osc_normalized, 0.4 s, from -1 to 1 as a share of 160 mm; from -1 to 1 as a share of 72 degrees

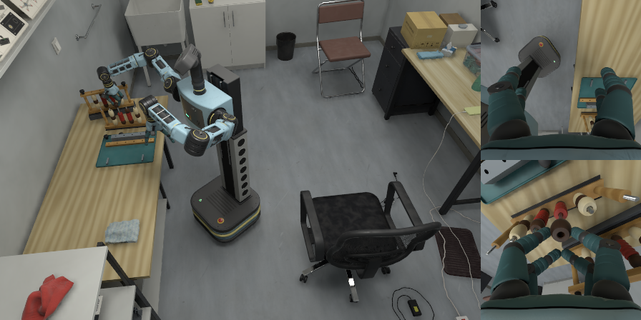R 305 -626 975, -7 -4 -100, 53 -85 0, 25, tips 19 -21 131, 19 21 131, -19 8 127, -19 -7 127. L 348 37 1126, 0 0 -100, 81 -59 0, 112, tips 19 66 131, 19 -66 131, -19 -66 131, -19 66 131. Base. Camera 784 1250 2262, -41 -54 -74, -76 65 -5

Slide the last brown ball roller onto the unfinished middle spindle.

[-0.004, 0.001, -0.042, 0.000, 0.000, 0.000, 0.81, 0.000, 0.000, 0.000, 0.000, 0.000, 0.000, 0.000, 0.000, 0.000, 0.000, 0.000, 0.000, 0.000, 0.000, 0.000, 0.000, 0.000, 0.000, -1.00, 0.000, 0.000, 0.000, 0.000, 0.000, 0.000, 0.000, 0.000, 0.000, 0.000, 0.000, 0.000, 0.000, 0.000, 0.000]
